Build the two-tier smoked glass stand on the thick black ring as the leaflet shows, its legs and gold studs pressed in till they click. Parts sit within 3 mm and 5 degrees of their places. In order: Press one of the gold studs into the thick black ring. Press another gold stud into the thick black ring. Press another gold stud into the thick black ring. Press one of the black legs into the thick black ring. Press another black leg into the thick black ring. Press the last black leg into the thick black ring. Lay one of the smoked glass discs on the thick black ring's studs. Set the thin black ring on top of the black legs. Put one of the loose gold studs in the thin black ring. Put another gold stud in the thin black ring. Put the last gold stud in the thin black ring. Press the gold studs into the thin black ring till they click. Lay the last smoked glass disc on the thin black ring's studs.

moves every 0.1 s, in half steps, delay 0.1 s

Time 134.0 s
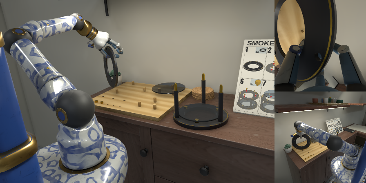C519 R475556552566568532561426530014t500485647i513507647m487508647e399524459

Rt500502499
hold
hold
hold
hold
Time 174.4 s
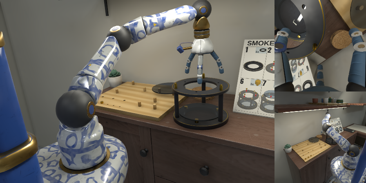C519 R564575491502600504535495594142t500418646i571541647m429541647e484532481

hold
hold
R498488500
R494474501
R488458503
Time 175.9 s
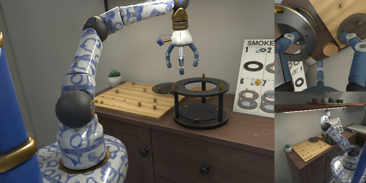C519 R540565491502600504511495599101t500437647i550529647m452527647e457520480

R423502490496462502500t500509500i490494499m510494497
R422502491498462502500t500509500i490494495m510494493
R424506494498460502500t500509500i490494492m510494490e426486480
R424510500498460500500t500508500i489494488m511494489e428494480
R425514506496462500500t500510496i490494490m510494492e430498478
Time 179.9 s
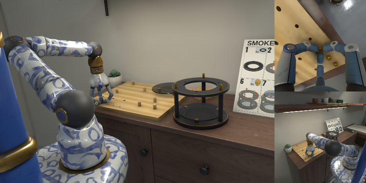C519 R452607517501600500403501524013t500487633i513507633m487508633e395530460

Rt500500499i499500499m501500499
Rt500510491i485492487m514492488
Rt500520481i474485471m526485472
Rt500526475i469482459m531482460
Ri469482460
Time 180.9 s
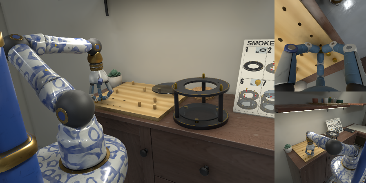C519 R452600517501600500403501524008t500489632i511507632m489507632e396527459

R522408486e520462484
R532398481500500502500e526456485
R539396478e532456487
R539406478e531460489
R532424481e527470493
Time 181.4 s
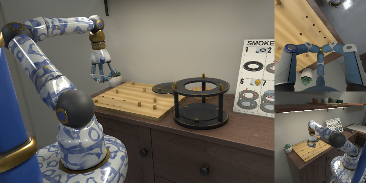C519 R459577513500600500403500524008t500489632i511507632m489507632e401519455

R523450488
R511478493
hold
hold
hold
hold
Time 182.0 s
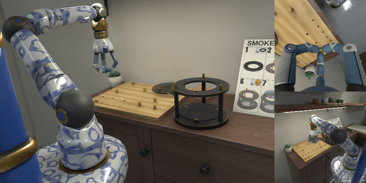C519 R463569510500600500403500524008t500489632i511507632m489507632e405514454

hold
R502502502
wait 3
B500500499
B500500491
B500500475
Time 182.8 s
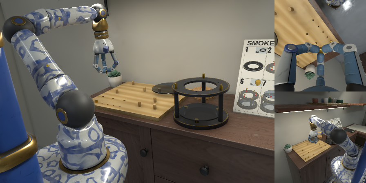C519 R464569510500600500403500525008t500489632i511507632m489507632e405514455

B500500458
B500500444
B500500435
B500500432
B500500436
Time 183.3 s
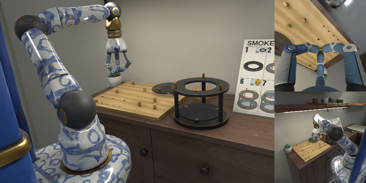C519 R480569506500600500408500539008t500489632i511507632m489507632e414514460

B500500444
B500500457
B500500474
hold
hold
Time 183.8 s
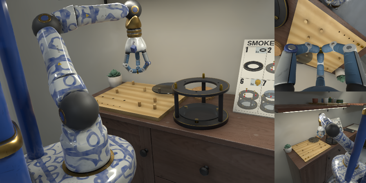C519 R499569497500600500417500556008t500489632i511507632m489507632e425514464

hold
hold
R513500493
R526500487t500524477i469482459m531481460
R541498476
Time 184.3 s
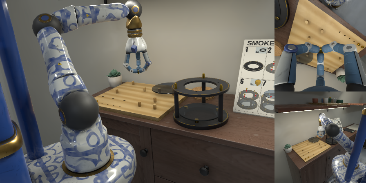C519 R500569497500600500417500555008t500489632i511507632m489507632e426514464

R554498470e537490508
R577500462e557490514
R595500458e575490516
R605498457e587490514
R609498460e593494512
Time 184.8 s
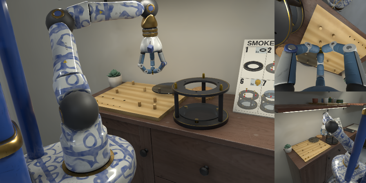C519 R519569488499600500417500555008t500489632i511506632m489507632e444511468

R611500460e597500511
R611500462e598506507
R609498462e600512503
R611498464e603516499
R611500464e605522493
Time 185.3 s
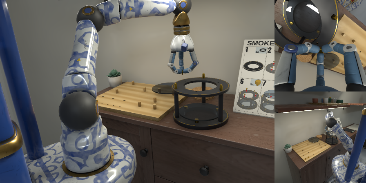C519 R548569477499600499417500555008t500489632i511506632m489507632e471513469

R607502463e602526487
R592506468e590526486
R575512476e572524486
R550520485e547520493
R529524491502500498500e522516498
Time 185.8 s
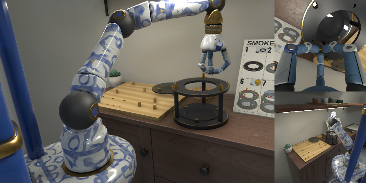C519 R570570470499600499417500555008t500489632i511506632m489507632e490518466

R510516497
hold
R500500500
hold
R500502500
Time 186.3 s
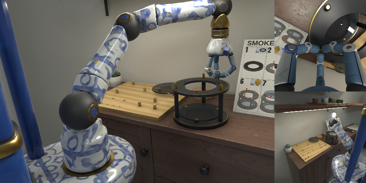C519 R574573469500600500417500555008t500489632i511506632m489507632e494520466

R500510502
R498520502
R498522502
R498520500
R500512500
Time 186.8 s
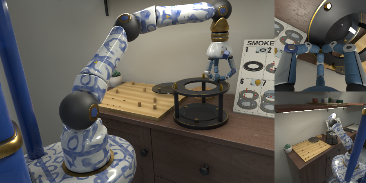C519 R574577469500600500417500555008t500489632i511506632m489507632e493521467

Ri469482458m530481458
hold
hold
Rt500514490i480489482m520488482
Rt500501500i499500500m501500500
Rt500499500i501500500m499500500
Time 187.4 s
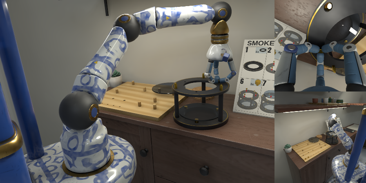C519 R574578469500600500417500555008t500489632i511506632m489507632e493521467

Rt500498500i501501500m499501500
Rt500498500i501501500m498501500
Rt500497500i502501500m498501500
Rt500493500i506504500m494503500
Rt500493500m496502500
Rt500495500i503502500
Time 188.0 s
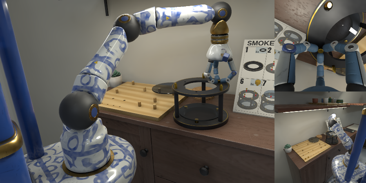C519 R574578469500600500417500555019t500483632i516509633m485509632e493521467

Rt500499500
hold
hold
Re501494494
R500500500e500480482
Re501470472
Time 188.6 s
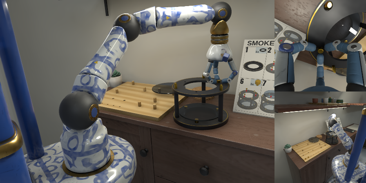C519 R574579469500600500417500555024t500480632i517510633m483510632e493521467

Re502468468
R500490500e501472472
R496474502e498480480
R483462506
R456458513500498500500
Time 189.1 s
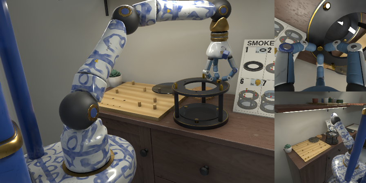C519 R574575469500600500417500555024t500480632i517510633m483510632e493514460

R429464520500494500500
R409478526500492500500
R398492531500492502500
R394498533498490502500
R394498533498490502500
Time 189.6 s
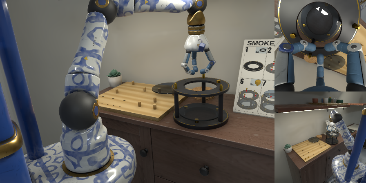C519 R553569475500600501414500551024t500480632i517510633m483510632e475504458

R392498532500490502500
R392500532500492502500
R394502533500492502500
R396504535498490500500
R398510535498490502500
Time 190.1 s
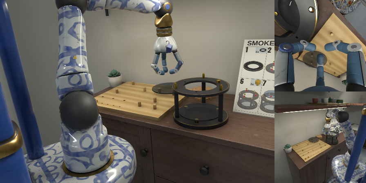C519 R525569484500600501410500543024t500480632i517510633m483510632e454496449

R397516539500490502500
R401522541500492502500
R403528542500492502500e453504491
R407532544500490502500e454508499
R406534546500490502500
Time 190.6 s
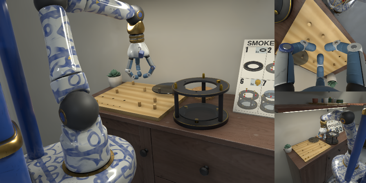C519 R496576496500600500406501535024t500480632i517510633m483510632e438495442

R406536546500492500500
R408536546502492500500
R409534544502490502500
R409534544500490502500
R406536546500490500500
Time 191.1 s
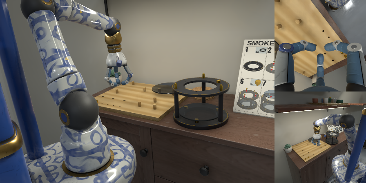C519 R474584507500600500404500527024t500480632i517510633m483510632e429498443

R406536546
R408536546502496502500e456532519
R415538543
R428542536
R449542525
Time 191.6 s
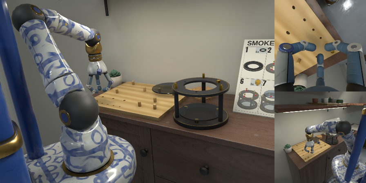C519 R450594519500600500403501523024t500480632i517510633m483510632e418506448

R472540515
R487532507
hold
hold
hold
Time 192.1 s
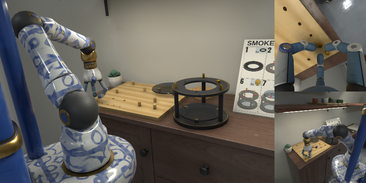C519 R444602522500600500403500523024t500480632i517510633m483510632e414511452

hold
hold
hold
R502498500
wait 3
R500512500
R500524500
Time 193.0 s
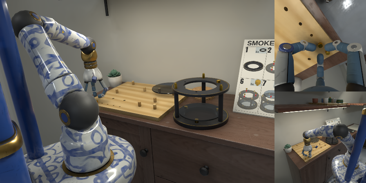C519 R444603522500600500403500523024t500480632i517510633m483510632e414511452

R500526500
R500520500t500503500i498499500m502499500
R500514500t500505500i496498500m504498500
Rt500505500
Rt500504500i496497500m504497500
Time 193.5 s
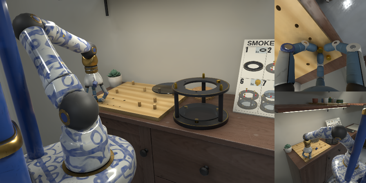C519 R444607522500600500403500523017t500484632i515509633m486508632e413513454

Rt500504500i496497500m504497500
Rt500504500i496497500m504497500
Rt500502500i495498500m501500500
Rt500509493i486492489m514492489
Rt500519483i475486472m525485472
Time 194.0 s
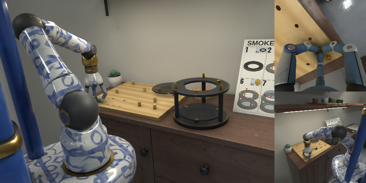C519 R444607522500600500403500523009t500488633i511506633m489506633e413513454

Rt500523478i472484464m529483465
Rt500519483i475486472m526485472
R502494500t500518485i476486474m525485474
R500482500
R502464498i476486473
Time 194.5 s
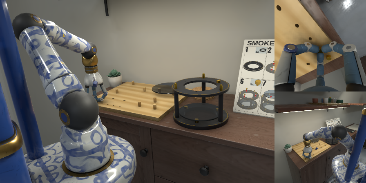C519 R445607522500600500403500523008t500489632i510506633m489506632e413513454

R509450495
R528442487
R553438474
R572442464t500519483i474485471m526485471
R585452457t500521480i472484466m528483466
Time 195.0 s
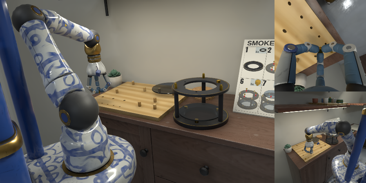C519 R452593518500600501403500523008t500489632i510506633m489506632e418506448

R592462454t500523477i470483461m530482461
R594466452t500524476i470482459m531482459
R592466454
R592466454e538482488
R594466454
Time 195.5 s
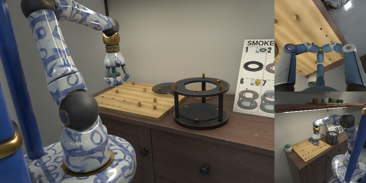C519 R479582505499600501403499523008t500489632i511506632m489507632e432497442

R594466454
R594464454
R591464456
R593468456
R597472458
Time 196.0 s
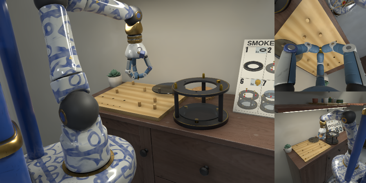C519 R501573494499600501403499523008t500489632i511506632m489507632e441493440

R599478461
R600484467
R604490469
R608496474
R599502477
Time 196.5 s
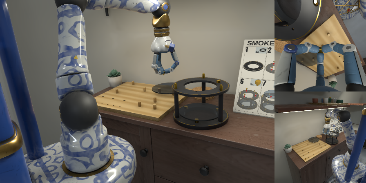C519 R527569484499600500403499523008t500489632i511506632m489507632e454495446

R583508481
R560516486
R537522492
R519520496
hold
